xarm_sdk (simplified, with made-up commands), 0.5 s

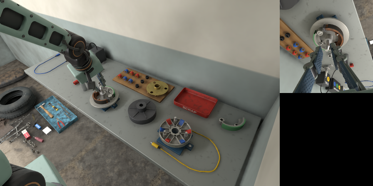R 400 265 136, 29 33 -90, -95 19 -24, 23. Camera 164 -288 588, 47 57 -68, 71 -70 -10
arm.set_servo_cartesian([400.3, 264.7, 135.8, -165.1, 22.0, -95.9])
arm.set_gripper_position(142)

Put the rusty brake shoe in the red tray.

arm.set_servo_cartesian([380.9, 306.7, 128.7, -178.6, 29.3, -116.7])
